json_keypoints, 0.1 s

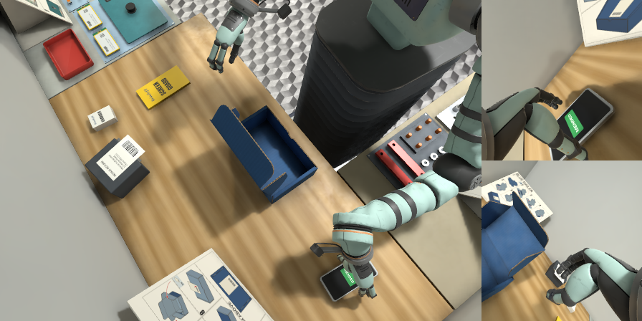R 464 -61 251, 28 11 -95, 89 34 30, 30, tips 12 18 105, 18 61 105, 4 61 105. L 426 492 31, 0 2 -100, 1 -100 -2, 81, tips 13 8 104, 17 -86 105, 3 -86 105. Base. Camera 616 355 841, -11 -30 -95, -88 48 -5
{"right": {"points": [429.8, -74.0, 365.7, 441.2, -70.0, 243.7, 486.0, -52.7, 258.8], "thumb": [12.5, 18.0, 104.5], "index": [17.5, 60.9, 105.4], "middle": [3.5, 61.0, 105.3]}, "left": {"points": [426.5, 489.7, 151.0, 426.6, 441.8, 30.0, 425.5, 542.4, 32.0], "thumb": [13.0, 8.0, 103.9], "index": [17.4, -86.2, 105.1], "middle": [3.1, -86.3, 105.3]}, "base": [0.0, 0.0, 0.000]}

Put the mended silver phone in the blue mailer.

{"right": {"points": [429.7, -74.1, 366.3, 441.1, -70.0, 244.2, 486.0, -52.7, 259.4], "thumb": [12.6, 17.9, 104.5], "middle": [3.6, 60.6, 105.3]}, "left": {"points": [425.9, 490.3, 137.4, 426.1, 442.2, 16.5, 425.1, 542.8, 18.3], "thumb": [13.2, 7.6, 103.7], "index": [17.3, -85.8, 105.0], "middle": [3.1, -86.5, 105.3]}, "base": [0.1, 0.1, 0.000]}
